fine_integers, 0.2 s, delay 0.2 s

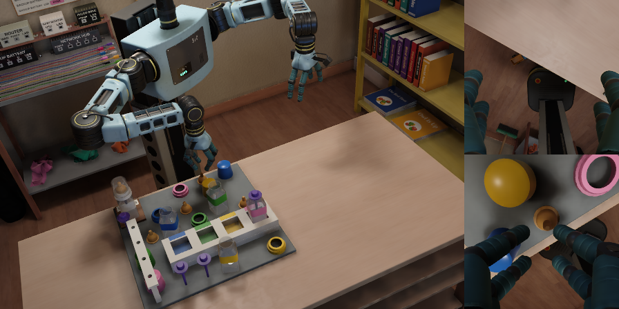R 338 -243 85, 1 0 -100, -91 -41 -1, 22, tips 19 -19 131, 19 19 131, -19 19 131, -19 -19 131. L 539 91 254, 0 0 -100, 0 -100 0, 112, tips 19 66 131, 19 -66 131, -19 -66 131, -19 66 131. Base. Camera 1221 -1055 1107, -52 56 -64, 79 60 -11
33759,-24329,8460,-26379,16999,-105,2178,1863,-1889,13114,1857,1909,13109,-1857,1908,13139,-1857,-1897,13130,53880,9112,25367,-31404,-6,37,11170,1857,6610,13104,1857,-6609,13104,-1857,-6609,13104,-1857,6614,13101,0,0,0

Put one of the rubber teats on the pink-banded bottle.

32622,-23918,7913,-27160,15750,50,2184,1862,-1880,13123,1857,1925,13117,-1857,1943,13149,-1857,-1935,13140,53894,9102,25364,-31400,-5,11,11170,1857,6611,13104,1857,-6608,13104,-1857,-6609,13104,-1857,6614,13101,-4,-8,2
